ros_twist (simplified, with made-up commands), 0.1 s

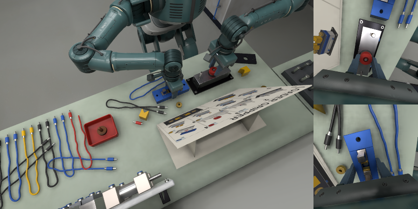R 381 -199 20, 1 1 -100, -100 -1 -1, 56. L 394 1 85, 0 0 -100, -100 0 0, 34. Base. Camera 693 -379 667, -39 13 -91, 40 92 -4

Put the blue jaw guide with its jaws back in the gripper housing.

right_twist: {linear: {x: 0.000, y: 0.000, z: 0.000}, angular: {x: 0.00, y: 0.00, z: 0.00}}
right_gripper: {position: 0.046}
left_twist: {linear: {x: 0.001, y: 0.000, z: -0.046}, angular: {x: 0.00, y: 0.00, z: 0.00}}
left_gripper: {position: 0.000}
cmd_vel: {linear: {x: 0.000, y: 0.000}, angular: {z: 0.00}}
